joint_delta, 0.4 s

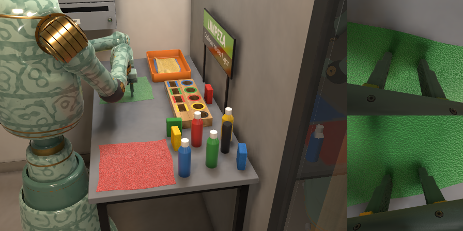R joints 37 -14 -54 71 157 118 131, 405 108 18, 5 7 -100, 91 -42 2, 43. L joints 32 27 -31 91 74 -124 -44, 473 264 16, 4 8 -100, 91 -42 0, 42. Torso joints 347. Base. Camera -217 -1167 763, 49 70 -52, 82 -57 0

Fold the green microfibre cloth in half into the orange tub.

R497499502496499494500500 L500499499495495507495500
